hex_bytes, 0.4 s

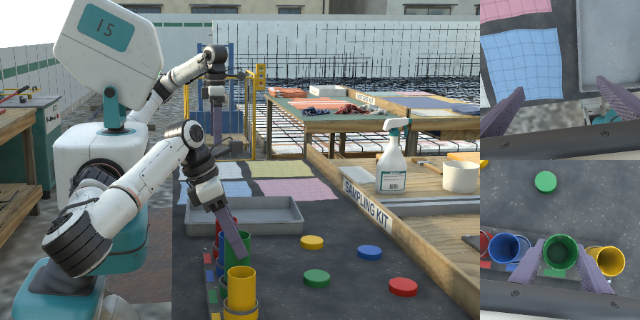R -1 434 996, 41 91 5, 12 0 -99, 53. L -76 329 1621, 0 100 0, 12 0 -99, 128. Base. Camera 558, 0 24 97, 100 0 0

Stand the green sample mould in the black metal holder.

7C28028718008008009B4800800800800800800000800800800
